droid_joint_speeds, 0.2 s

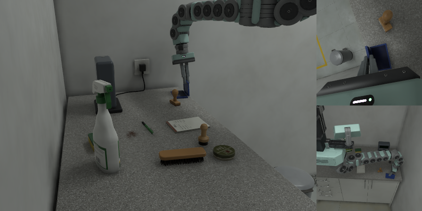R joints -50 30 17 -1 0 -34 24, 635 266 77, -27 -7 -96, 12 99 -10, 6. Torso joints 376. Base. Camera -711 766 471, 91 -23 -34, -25 -97 -1

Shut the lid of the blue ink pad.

[0.01, 0.00, -0.01, 0.01, 0.01, -0.01, 0.01, 0.69, 0.000, 0.000, 0.000, 0.00]
